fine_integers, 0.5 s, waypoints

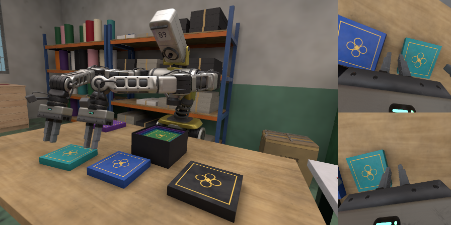R 639 -195 864, 29 6 -96, 21 -98 0, 20. L 602 -18 869, 29 6 -95, 21 -98 0, 20. Base. Camera 949 459 1097, -87 -46 -19, -48 88 5
63905,-19540,86368,-30578,-3254,-4565,2045,60213,-1815,86933,-30567,-3197,-4634,1968,0,0,0

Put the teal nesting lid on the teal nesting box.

63892,-19527,86278,-30551,-3199,-4627,2045,60277,-1796,86303,-30596,-3192,-4679,1968,-18,-2,0
